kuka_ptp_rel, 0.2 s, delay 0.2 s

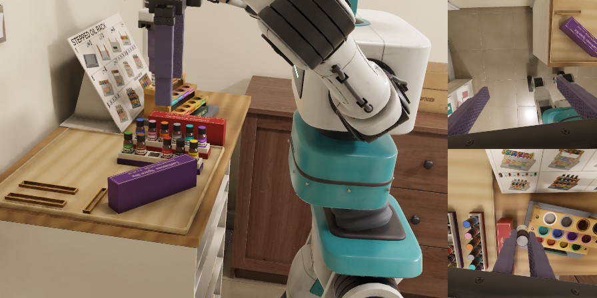R joints 101 62 -87 76 -88 103 30, 497 -455 193, 0 1 -100, -28 -96 -1, 20. L joints 140 48 -102 101 -53 109 -125, 370 239 368, 0 0 -100, 0 -100 0, 128. Torso joints 379. Base. Camera 267 1065 631, 1 -91 -41, -100 -4 6

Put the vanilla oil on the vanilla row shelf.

R: PTP_REL {A1 -1.07, A2 -0.25, A3 -0.14, A4 -3.64, A5 -0.80, A6 -1.08, A7 -2.89}
R: GRIP(8.6)
L: PTP_REL {A1 0.01, A2 0.08, A3 -0.01, A4 0.04, A5 -0.01, A6 0.01, A7 -0.03}
